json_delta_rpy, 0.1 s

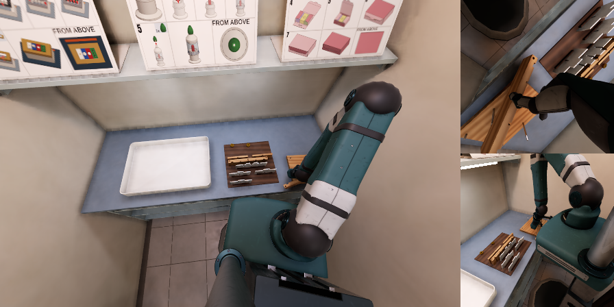R 403 -144 136, 48 -68 -55, 12 67 -73, 0, tips 64 33 115, 20 39 114, 5 28 94. Base. Camera 4 185 964, 47 9 -88, 18 -98 0

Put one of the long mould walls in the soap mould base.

{"arm": {"position": {"x": 0.7, "y": -4.0, "z": -7.9}, "rotation": {"roll": -0.6, "pitch": -0.2, "yaw": 0.0}, "middle": {"middle_x": 0.0, "middle_y": 0.0, "middle_z": -1.7}}}
